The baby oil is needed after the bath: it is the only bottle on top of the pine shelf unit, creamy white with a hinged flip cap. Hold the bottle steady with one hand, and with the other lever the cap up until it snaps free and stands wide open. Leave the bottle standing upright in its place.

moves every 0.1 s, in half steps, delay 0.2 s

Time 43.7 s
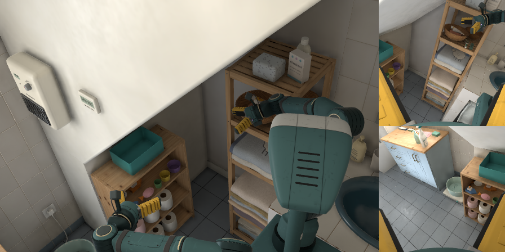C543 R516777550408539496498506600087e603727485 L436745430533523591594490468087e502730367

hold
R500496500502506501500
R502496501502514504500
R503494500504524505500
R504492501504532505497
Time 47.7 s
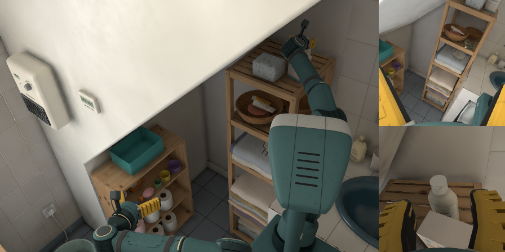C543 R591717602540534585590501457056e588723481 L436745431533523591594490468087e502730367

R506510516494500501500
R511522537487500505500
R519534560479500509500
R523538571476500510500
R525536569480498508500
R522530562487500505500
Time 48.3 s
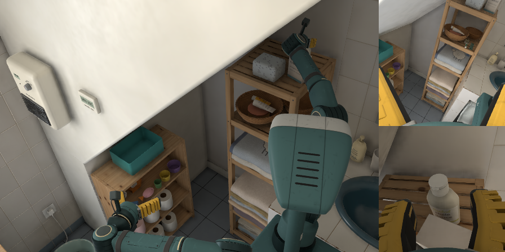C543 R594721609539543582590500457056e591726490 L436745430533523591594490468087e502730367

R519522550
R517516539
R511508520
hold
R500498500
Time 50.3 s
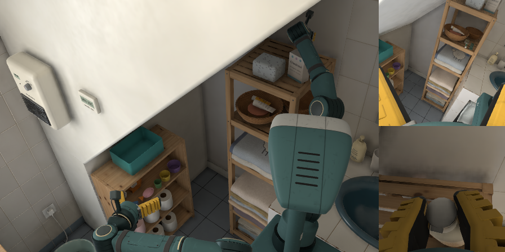C543 R600724625537553577590499457026e596735512 L436745431533523591594490468087e502730367

R528492471500488500500 L526502533503506500500
R549484452498480499500 L542506555504510498500
R558482438497476500500 L551508566506510499497
R547486445500480500500 L544506558503508500500
R527494462500486500500 L528502537503506500500
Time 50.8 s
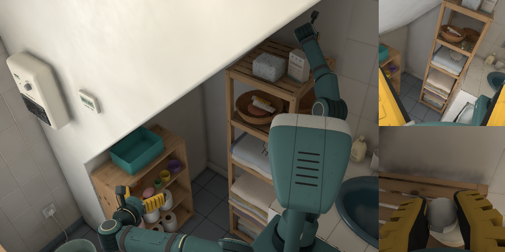C543 R605723619530553579594499465026e596731503 L441745437537521590593490464087e503730367

R514498473500488500500 L518502527503504500500
R510498475500490500500 L517504524503504500500
R510498473500492500500e512496472 L518502523500504500500
R512496472500492500500e527500472 L517502522500504500500
R511498474499490502500e531500473 L517502522503504500500
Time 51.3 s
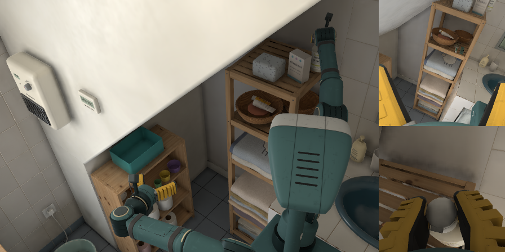C543 R613721609519553583598499478026e593726490 L449746448542519589591491459084e504730366

R510502465498488499500e529498462 L522504531503504500500
R502510445498480499500e538500439 L535506547503508500497
R496514426500474500500e551504418 L546506560503510500500
R488520410499470502500e566514407 L557506572506512499500
R475528404497468500500e579526406 L561508580506512499495
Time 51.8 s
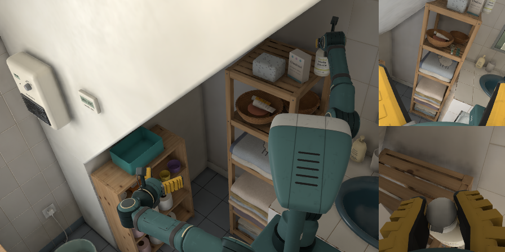C543 R615722600510553584599498489026e600726480 L455747456546518587589491455084e503730367

R461534403497468500500e590542412 L566510591507514497500
R451534406497468500500e594552427 L566510591507514497500
R443532415498466499500e591560447 L563510587506514499500
R432530420500464500500e591564469 L567510589506514499497
R419528430500464500500e587564495 L567510589506514499500
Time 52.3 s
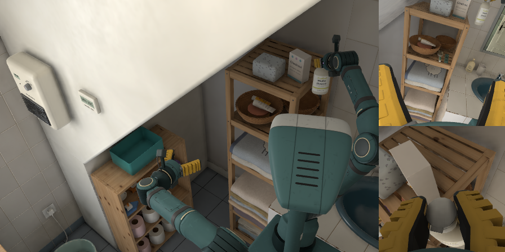C543 R607729576487554583599499516026e620734457 L471749477557513581582492444080e498728374

R411526439497466500500e578560521 L564510590507514497500
R401522449497466500500e556544535 L564510590507514497500
R397518461498466499500 L562508588507514497496
R392514472500466500500 L562508588506512499500
R386512481500466500500e508502565 L565510588506512499500
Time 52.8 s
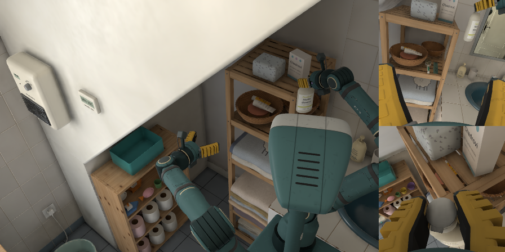C543 R586737559461554575589500546026e641749456 L489752500567508573574494433077e491727390

R389510487500468500500e499496573 L564510590506514499500
R391510491500468500500 L564508590507514497496
R389508490500470500500e483488576 L564508590507514497500
R390508488500470500500e478488580 L563508584507512497500
R410506492500474500500 L552508571506510499500
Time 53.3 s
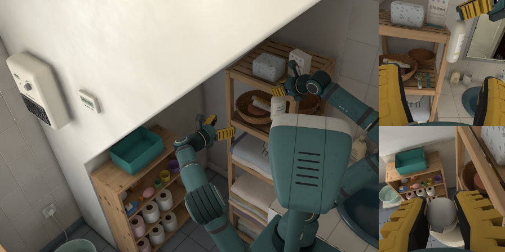C543 R555741554440554559570500572026e641748475 L508755526577503564564497423071e486730417

R439506496499482502500 L537506551504508501500
R465502495500490500500 L522502528
R486498495500496500500
hold
hold
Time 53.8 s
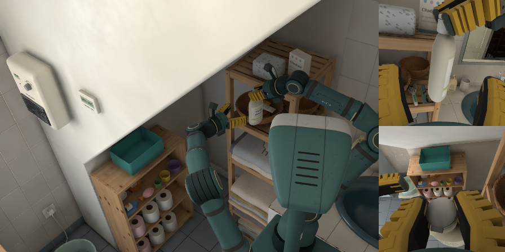C543 R538743553431555548557500582026e637746484 L519756539582501558558500418071e486733430

R502500501
hold
L503500502501500498496
L518504513
L535508523500498497490
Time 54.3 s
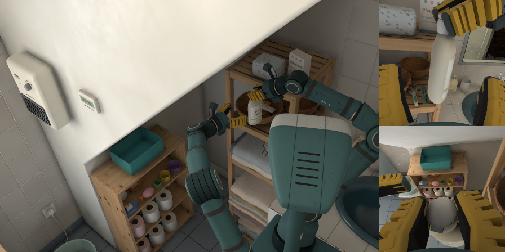C543 R537742553431555547557500582026e636745485 L519756539582500558558500418071e486733430

L556512535498498496500
L561512541500496497487
L560508540
L549504535501498498497
L541500529e521508529
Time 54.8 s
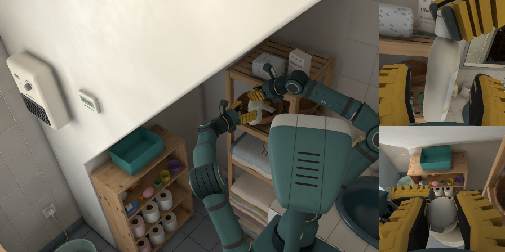C543 R537742553431555548557500582026e636745485 L531758547580499559559499420059e489735436

L530500524
hold
L503500502
hold
L500500500500500500460
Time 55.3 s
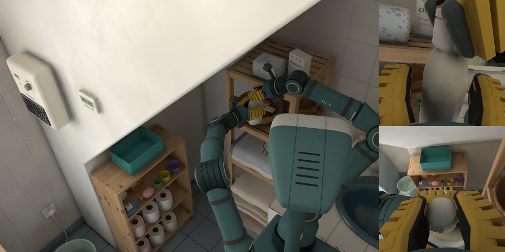C543 R538742553431555548557500582026e636746485 L538759553580498560560499420058e493737443

L502500501500500500460
L500500500500500500460
hold
L498500499500500500460
L500500500500500500490
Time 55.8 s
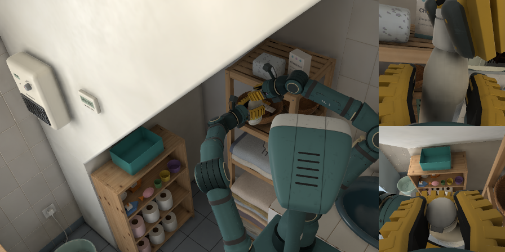C543 R537742553431555548557500582026e636746485 L538759553580498560560499420042e493737443

R500500500500500500526 L502500501500500500490
L502500501500500500490
L502498501498500499490
R500500497
hold
L501500498
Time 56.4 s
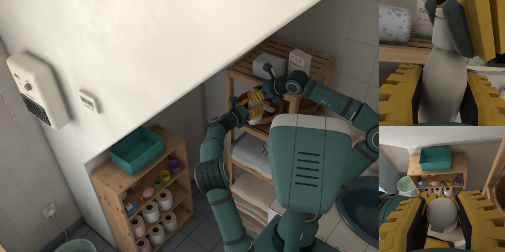C543 R537742553431555548557499582048e636746485 L538758553580498560560498420036e493737443

R504500498502502501500
R517498490505506503500
R529498479507514507500
R538500471512522511500
R535506464515528513500
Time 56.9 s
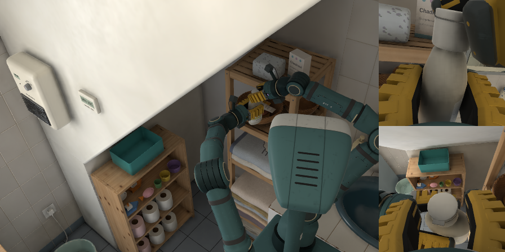C543 R541742550432551553561499579048e639747480 L539759553580498560560498420036e493737443

R524512463517530514500
R512516466517528514460
R506514475514522512460
R503510482509514509460
hold
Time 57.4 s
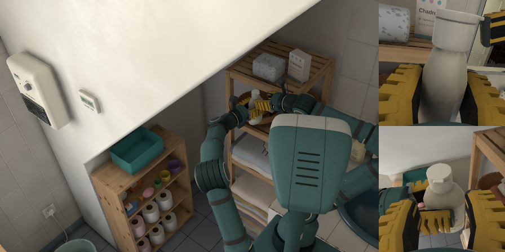C543 R546745542442536573577497564048e641749461 L539759553580498560560498420036e493737443

hold
R500500500500500500468
hold
hold
R500500500
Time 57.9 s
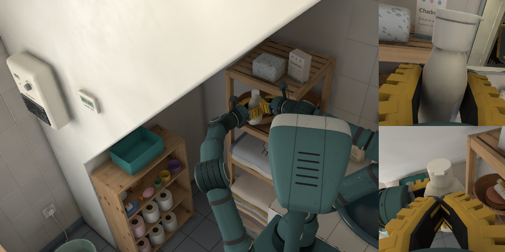C543 R546746541444532576580498560000e639748453 L539759553580498560560498420036e493737443

hold
hold
hold
R490504517498500499500
R478508534498498499500
R477510535
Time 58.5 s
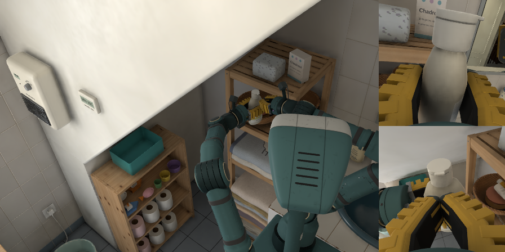C543 R546746541444532576580497560000e639748453 L539759553580498560560498420036e493737443

R483504524 L499500502
R492492511
R495482504
R497476505
R494472508
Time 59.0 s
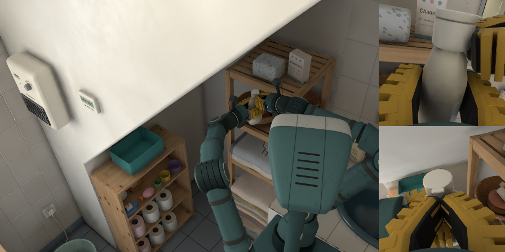C543 R542746547444533576580498561000e635743458 L539758553580498560560497420036e493737443

R491466509500500500500 L501504498
R493460507
R493454507
R491452509 L503518500501500506490
R479474527 L500498500503500502490
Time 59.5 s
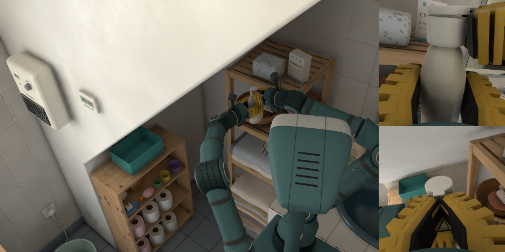C543 R541739549444534575580497561000e634742462 L538758553580498560560496420038e493736442

R467484543e459470527 L500498500503500502490
R457496553
R460502550
R493498510
R530492465500500500540
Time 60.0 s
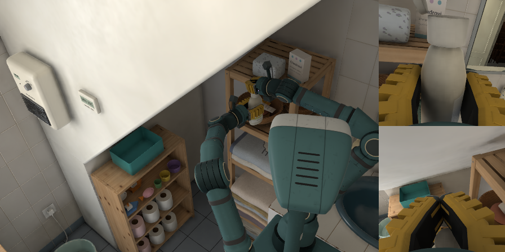C543 R533734558444534575579497561000e626736469 L538759553580498560560499420037e493737443

R553494432491490491540 L502498497
R558502428482482484540
R554504448475476480540
R549502466475476480540 L498502503498500499500
R528500481482484487535
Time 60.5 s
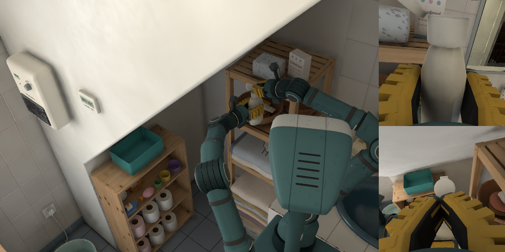C543 R542734548441544568574497567004e634742469 L539758553580498560560499420037e493737442

R513498489492492494500
R500500497
hold
hold
hold
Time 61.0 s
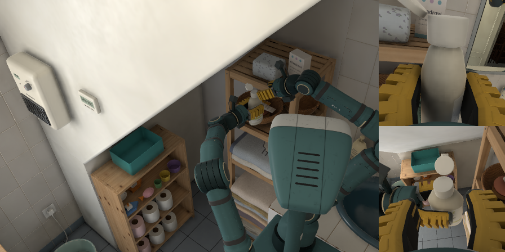C543 R547734544438554557567499574050e639746474 L538759553580498560560498420037e492737442

hold
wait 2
R493506510497500500500
R484514518493500500500
R477522525491498499500
R472526529490496497500
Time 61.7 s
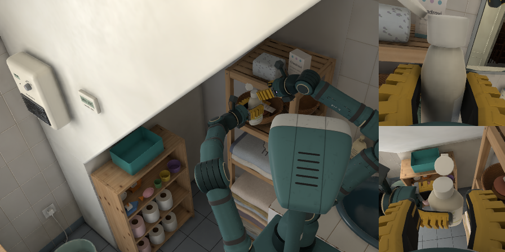C543 R546735545438555556567500574050e638745475 L539759553580498560560498420037e492737442

R472524529491498499500e482490532
R473520525494498501500e487494535
R476516520e489496526
R481514516
R489508509
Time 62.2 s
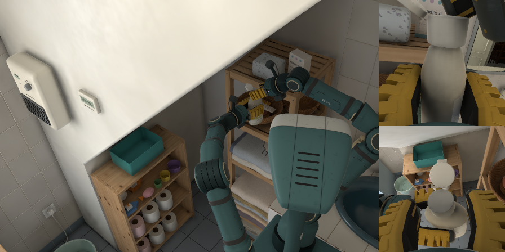C543 R540740552438559551566505575050e634743481 L538759553580498560560498420037e492737442

hold
hold
R501498498500500500460
R500500500500500500460
R500500500500500500460
hold
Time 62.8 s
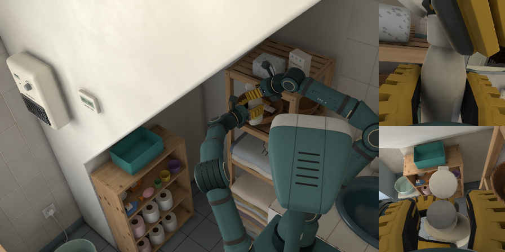C543 R537742554437559550565505575050e632742483 L538759553580498560560498420037e492737442

R501500498500500500460
R500500500500500500490
R499500502500502500490 L501498498502500501527
R499500502500502500490
R499500502500502500490
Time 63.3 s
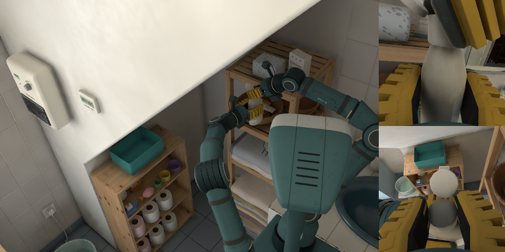C543 R537742554437559550565505576027e633742483 L538759553580498559559498420037e492737443

R499502502500500500490
hold
hold
L498500499
L489500492
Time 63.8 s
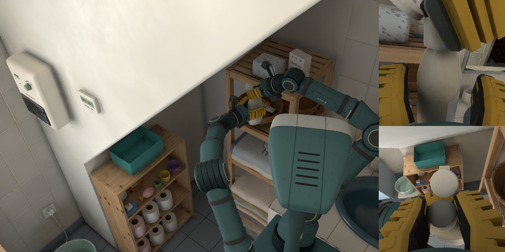C543 R537742554437559550565505575027e632742483 L539758553580498559559498420063e492737443

L474500481500500500503
L453500466
L438500453500500500506
L429500445
L432500447
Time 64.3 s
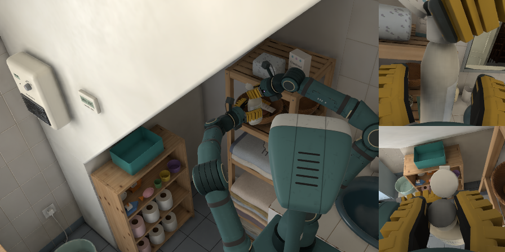C543 R537742554437559550565505576027e632742483 L533758549580498560560498420063e490736439

L446500459
L464500475
L482500487
hold
hold
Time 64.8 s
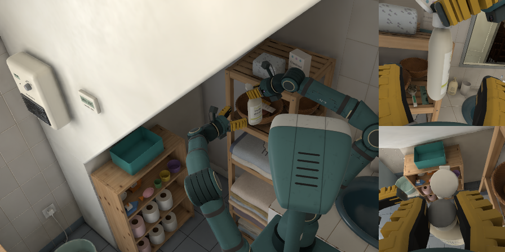C543 R537742554437559550565505576027e632742483 L518758538580498560560499420070e485733428

hold
hold
R520492502500506500500
R544484504501510498500
R574476506501516498500
R595468508502520501500
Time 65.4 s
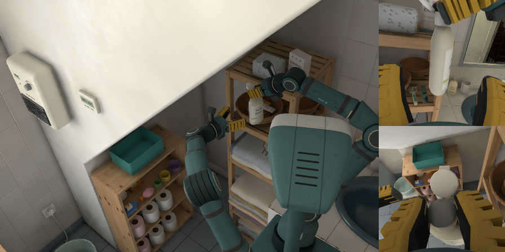C543 R541741555439560553568505573027e634743482 L517758537580498560560498420070e485733428

R608464510502524501500
R609466509503524500500
R609466509501524498500
R606466509500524500500
R608464510502524501500
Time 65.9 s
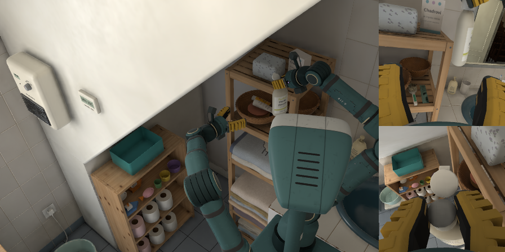C543 R565733556450559563580504560027e640747474 L517758537580498559559499420070e485733428

R610464512503526500500
R611464513503526500500
R606466514500526500500
R608466520502528501500
R606468526503530500500
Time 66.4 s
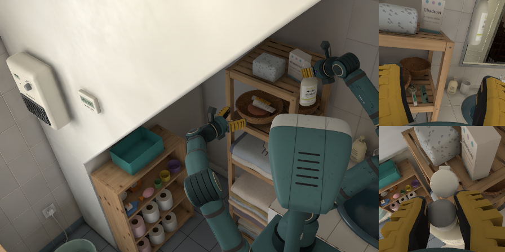C543 R594724559465557574591503541027e643750467 L517758537580498559559499420070e485733428

R599468536503532500500
R593470549503536500500
R571478565503538500500
R548486578503540500500
R516494592503540500500
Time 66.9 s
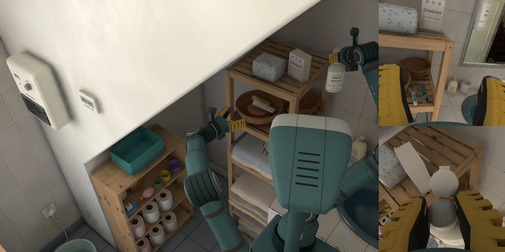C543 R620716568487556582599503514027e640746466 L518758537580498560560499420070e485733428

R487504601503538500500e426450553
R460514604504532498500e419454558
R444518603503528500500
R436520597503526500500
R433522597503524500500
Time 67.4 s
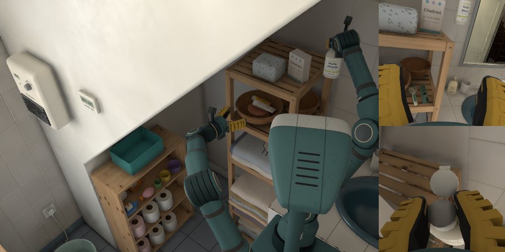C543 R619717595516555582598503479027e620734482 L517758537580498560560498420070e485733428

R433524597503524500500
R434524593503524500500
R441526583501520498500
R450528570501516498500
R472528539502510501500
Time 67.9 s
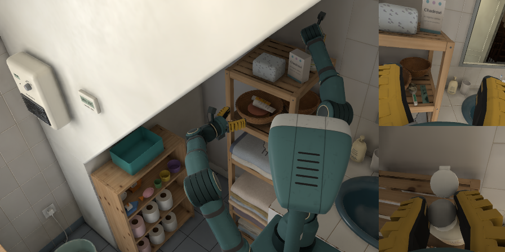C543 R605722617532553579592504461027e599730499 L517758537580498560560499420070e485733428

R488524514
R501514498
hold
R497502500
hold
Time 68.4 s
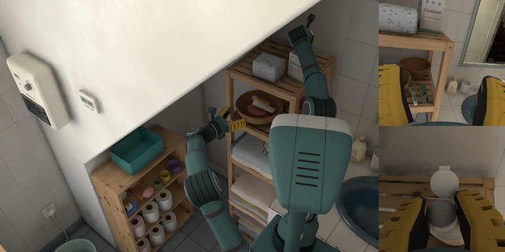C543 R601728624536553577589504455027e588731507 L518758537580498560560499420070e485733428

R497502500500500500535
hold
hold
hold
R500500500
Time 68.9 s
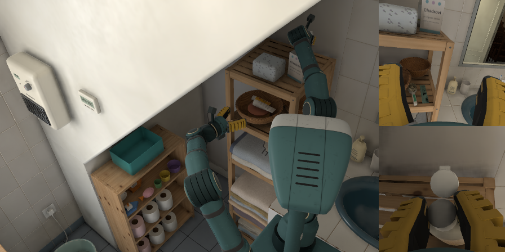C543 R600728624536553577589504455027e588731507 L518758537580498560559499420070e485733428

hold
R500498497
R495494489
R489488475
R479482453502500497500
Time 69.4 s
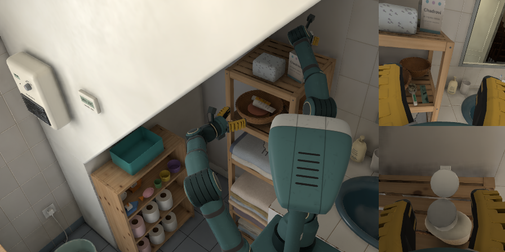C543 R600728623536553577589504455057e588731507 L517758537580498560560499420070e485733428

R472478436505500496500
R466478424510498493500
R464480420514498490500
R465480421516498487500
R466482424516498487500
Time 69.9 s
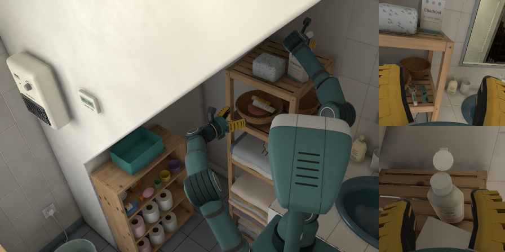C543 R593723609538547580590503456057e600730497 L517758537580498559559499420070e485733428

R471486440513500489500
R482490460507500493500
R491496481
hold
hold
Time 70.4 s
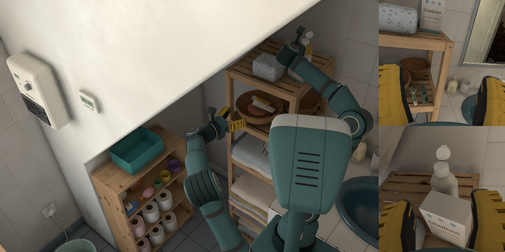C543 R586719593540534585591499458057e613732488 L517758537580498559559499420070e485733428

hold
hold
hold
hold
hold
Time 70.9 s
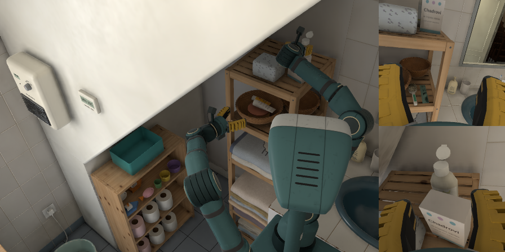C543 R586719593540534585590499457057e613732488 L517758537580498560560499420070e485733428

hold
hold
hold
hold
hold
